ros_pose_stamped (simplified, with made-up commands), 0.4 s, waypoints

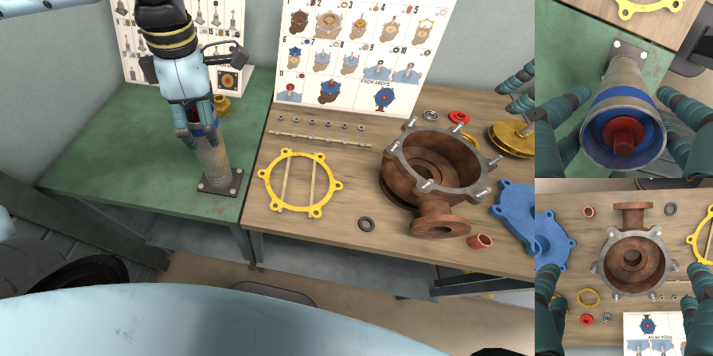R 402 -300 1120, 0 0 -100, 0 100 0, 112, tips 19 -66 131, 19 66 131, -19 66 131, -19 -66 131. L 371 185 1012, 0 0 -100, -92 -38 0, 58, tips 18 37 131, 19 -37 131, -19 -37 131, -19 37 131. Base. Camera 120 14 1288, 52 11 -85, 21 -98 0
right_pose: {position: {x: 0.4022, y: -0.2996, z: 1.1200}, orientation: {x: 0.000, y: -1.000, z: 0.000, w: 0.001}}
right_gripper: {position: 0.1117}
right_thumb: {thumb_x: 0.0186, thumb_y: -0.0659, thumb_z: 0.1311}
right_index: {index_x: 0.0186, index_y: 0.0657, index_z: 0.1312}
right_middle: {middle_x: -0.0186, middle_y: 0.0657, middle_z: 0.1312}
right_ring: {ring_x: -0.0186, ring_y: -0.0657, ring_z: 0.1312}
left_pose: {position: {x: 0.3710, y: 0.1853, z: 1.0124}, orientation: {x: 0.831, y: -0.556, z: -0.001, w: 0.001}}
left_gripper: {position: 0.0583}
left_thumb: {thumb_x: 0.0182, thumb_y: 0.0373, thumb_z: 0.1309}
left_index: {index_x: 0.0186, index_y: -0.0372, index_z: 0.1312}
left_middle: {middle_x: -0.0186, middle_y: -0.0369, middle_z: 0.1309}
left_ring: {ring_x: -0.0186, ring_y: 0.0371, ring_z: 0.1309}
base: {forward: 0.0000, left: 0.0000, turn_left: 0.000}

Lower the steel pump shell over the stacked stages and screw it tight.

right_pose: {position: {x: 0.4022, y: -0.2990, z: 1.1201}, orientation: {x: 0.000, y: -1.000, z: 0.000, w: 0.000}}
left_pose: {position: {x: 0.3707, y: 0.1845, z: 1.0127}, orientation: {x: 0.823, y: -0.569, z: -0.002, w: 0.000}}
left_gripper: {position: 0.0355}
left_thumb: {thumb_x: 0.0182, thumb_y: 0.0248, thumb_z: 0.1309}
left_index: {index_x: 0.0186, index_y: -0.0248, index_z: 0.1312}
left_middle: {middle_x: -0.0186, middle_y: -0.0247, middle_z: 0.1310}
left_ring: {ring_x: -0.0186, ring_y: 0.0248, ring_z: 0.1309}
